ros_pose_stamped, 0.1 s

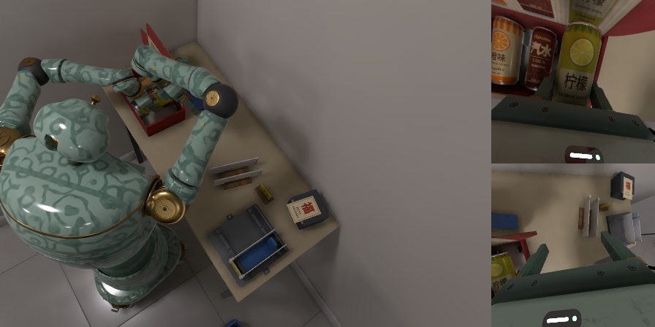R 431 -162 283, 3 -58 -81, -57 -67 47, 100. L 487 8 122, 30 -26 -92, -64 -77 0, 58. Base. Camera -179 -397 1250, 43 -1 -90, 27 -95 14
right_pose: {position: {x: 0.4308, y: -0.1622, z: 0.2831}, orientation: {x: 0.909, y: -0.283, z: 0.105, w: 0.289}}
right_gripper: {position: 0.1003}
left_pose: {position: {x: 0.4866, y: 0.0077, z: 0.1221}, orientation: {x: 0.921, y: -0.334, z: 0.189, w: 0.070}}
left_gripper: {position: 0.0577}
base: {forward: 0.0000, left: 0.0000, turn_left: 0.000}

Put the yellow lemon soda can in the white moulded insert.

right_pose: {position: {x: 0.4344, y: -0.1593, z: 0.2815}, orientation: {x: 0.924, y: -0.215, z: 0.144, w: 0.282}}
left_pose: {position: {x: 0.4860, y: 0.0074, z: 0.1235}, orientation: {x: 0.920, y: -0.334, z: 0.190, w: 0.071}}
left_gripper: {position: 0.0477}
base: {forward: 0.0001, left: -0.0001, turn_left: 0.000}
